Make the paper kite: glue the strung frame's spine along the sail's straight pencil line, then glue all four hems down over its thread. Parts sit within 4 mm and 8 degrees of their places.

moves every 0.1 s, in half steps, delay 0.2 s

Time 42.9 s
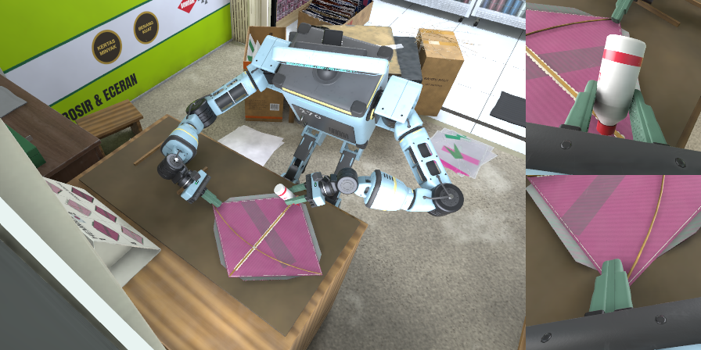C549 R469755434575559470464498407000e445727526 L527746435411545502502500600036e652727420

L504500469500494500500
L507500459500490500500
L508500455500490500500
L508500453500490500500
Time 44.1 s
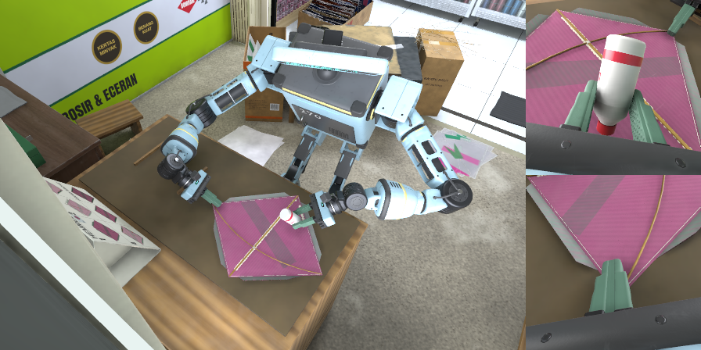C549 R469755434575560470464499407000e445726526 L532746408412545485483501599036e657722421

L508500455500490500500
L508500455500490500500
L510500452500490500500
L510500452500490500500e501488496
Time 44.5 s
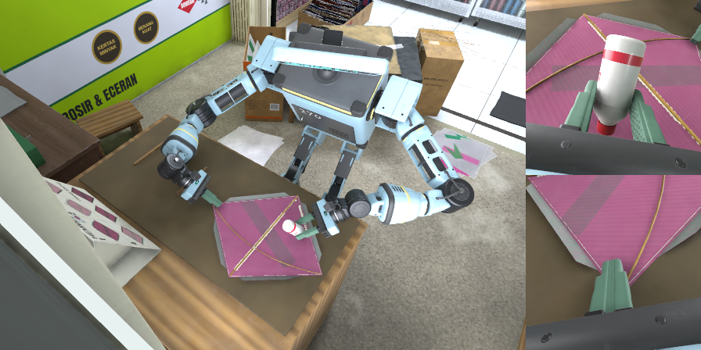C549 R469755434575560470464499407000e445726526 L534746398414545478476500597036e657721421

L508500453500492500500
L508500453500490500500
L508500453500490500500
L508500455500490500500
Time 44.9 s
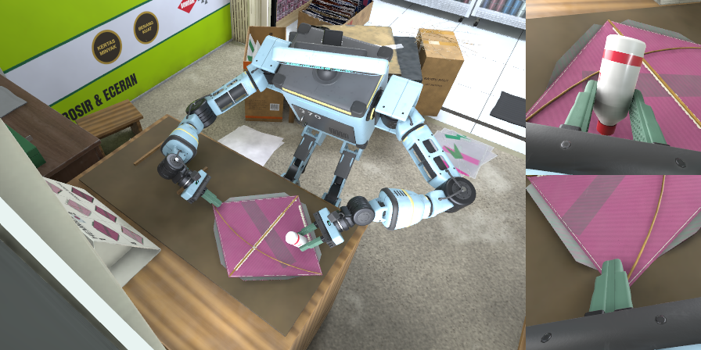C549 R469755434575560470464499407000e444727526 L536746388415545472469500595036e657720420

L507500465
L505498477500496500500
L503488490
L495480493500498500500
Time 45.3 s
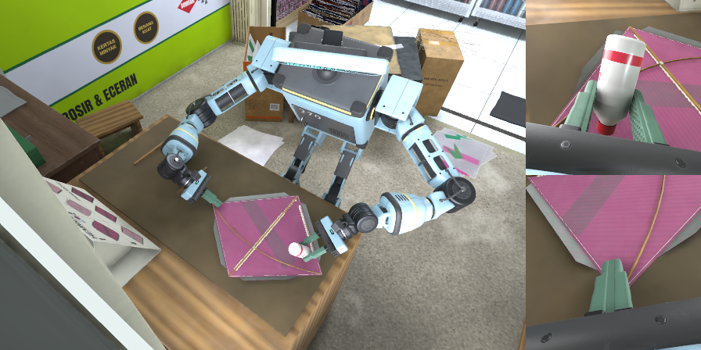C549 R469755434575560470464499407000e444727526 L537745380417545468464500593036e657719419

L473480477500494500500
L448484458500488500500
L437492452498486500500
L439500452500486500500
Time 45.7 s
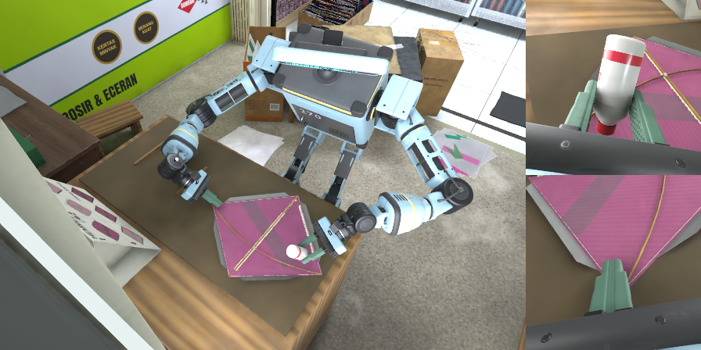C549 R469755434575560470464499407000e444727526 L532741375418545464460500592036e650720417

L443506453500486500500
L448510458498488500500
L468510474
L489504491
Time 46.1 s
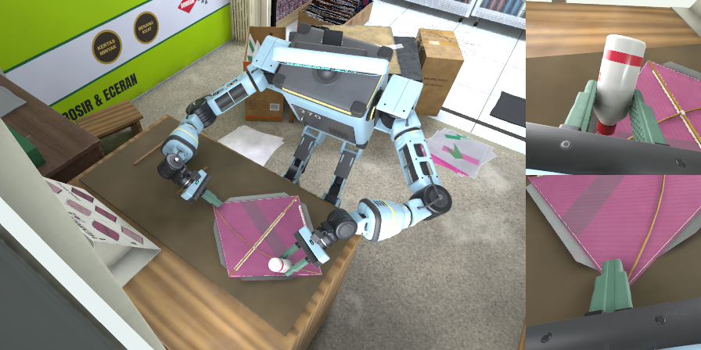C549 R469755434575560470464499407000e444727526 L519742365422545456451500587036e634723414

hold
hold
L500508498
L500512498
